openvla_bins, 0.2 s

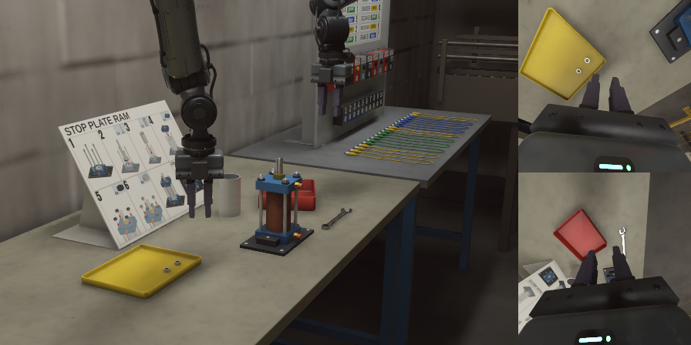R 184 -161 1769, -1 97 26, 89 13 -44, 30. L -121 78 1387, -1 96 27, 99 -2 11, 21. Base. Camera 564, 1 -96 -26

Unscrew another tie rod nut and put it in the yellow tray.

128 128 128 128 128 128 81 155 103 139 128 204 150 58 128 128 128
